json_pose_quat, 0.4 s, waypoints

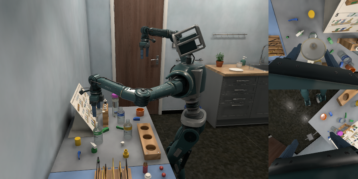R 405 -99 482, 0 0 -100, 0 100 0, 110. L 486 511 222, 1 1 -100, 29 -96 0, 75. Base. Camera -165 1419 753, 38 -87 -33, -92 -40 1
{"right": {"position": [0.405, -0.099, 0.482], "rotation": [0.000, 0.000, -1.000, 0.000], "gripper": 0.110}, "left": {"position": [0.486, 0.511, 0.222], "rotation": [0.002, -0.989, -0.146, -0.005], "gripper": 0.075}, "base": [0.000, 0.000, 0.000]}

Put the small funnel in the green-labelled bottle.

{"right": {"position": [0.404, -0.099, 0.482]}, "left": {"position": [0.485, 0.510, 0.212], "gripper": 0.073}}
